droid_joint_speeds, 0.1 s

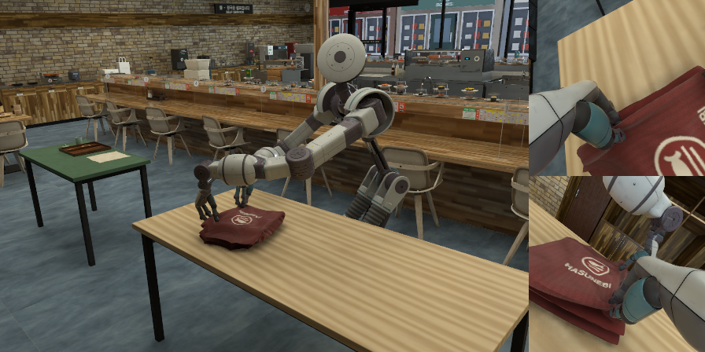R joints 60 37 -56 111 31 -42 20, 685 26 81, 25 25 -94, 67 65 35, 0, tips 20 45 154, 31 62 155, 6 63 154. L joints 94 24 -73 59 71 -79 -14, 855 161 75, -35 36 -87, -60 62 50, 2, tips 22 -43 154, 29 -67 155, 5 -65 155. Torso joints 451. Base. Camera 1092 2137 909, -23 -92 -30, -97 25 -4

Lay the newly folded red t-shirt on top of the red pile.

[0.01, 0.01, 0.00, -0.02, 0.03, 0.01, -0.02, 1.00, 0.000, 0.000, 0.000, 0.000, 0.000, 0.000, 0.000, 0.000, 0.000, 0.01, -0.05, 0.00, -0.07, -0.01, 0.00, -0.02, 1.00, 0.000, 0.000, 0.000, 0.000, 0.000, 0.000, 0.000, 0.000, 0.000, 0.000, 0.000, 0.000, 0.00]
